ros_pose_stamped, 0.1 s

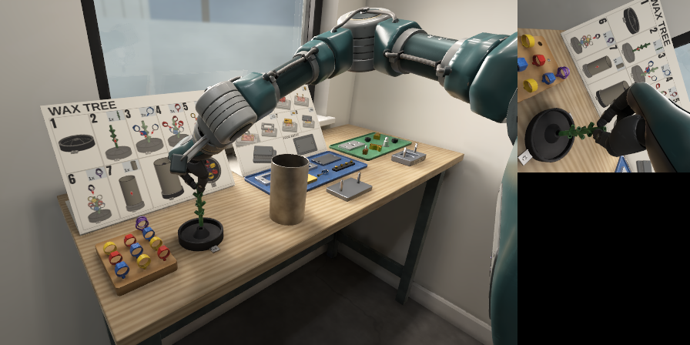R 580 -68 132, 13 -36 -92, 99 14 9, 0, tips 15 38 124, 16 55 125, 6 45 63, -10 43 56, -22 42 51. Camera 142 303 414, 55 -73 -41, -79 -61 2
pose: {position: {x: 0.5797, y: -0.0682, z: 0.1322}, orientation: {x: 0.651, y: 0.734, z: -0.092, w: 0.171}}
gripper: {position: 0.0000}
thumb: {thumb_x: 0.0151, thumb_y: 0.0382, thumb_z: 0.1237}
index: {index_x: 0.0161, index_y: 0.0554, index_z: 0.1250}
middle: {middle_x: 0.0065, middle_y: 0.0451, middle_z: 0.0632}
ring: {ring_x: -0.0101, ring_y: 0.0428, ring_z: 0.0558}
little: {little_x: -0.0220, little_y: 0.0417, little_z: 0.0511}

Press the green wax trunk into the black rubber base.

pose: {position: {x: 0.5792, y: -0.0672, z: 0.1258}, orientation: {x: 0.638, y: 0.744, z: -0.087, w: 0.181}}
thumb: {thumb_x: 0.0172, thumb_y: 0.0536, thumb_z: 0.1178}
index: {index_x: 0.0188, index_y: 0.0403, index_z: 0.1186}
middle: {middle_x: 0.0064, middle_y: 0.0452, middle_z: 0.0631}
ring: {ring_x: -0.0103, ring_y: 0.0426, ring_z: 0.0560}
little: {little_x: -0.0215, little_y: 0.0415, little_z: 0.0513}
